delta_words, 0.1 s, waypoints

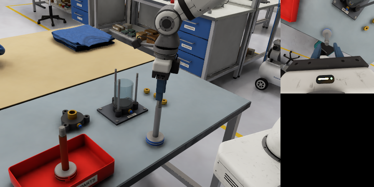R 91 422 746, 1 100 0, 24 0 97, 42. Camera 611, 3 50 87, 100 -7 0

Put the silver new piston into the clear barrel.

R down 40 tipaway 0
